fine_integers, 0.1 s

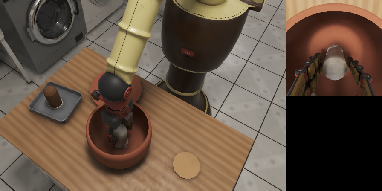R 687 -84 101, -1 0 -100, 99 -14 -1, 62. Camera 989 115 864, -52 -21 -83, -42 91 4
68723,-8388,10089,-23672,-20608,155,6205

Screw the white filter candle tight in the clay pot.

68731,-8404,10126,-17898,-25841,45,6208
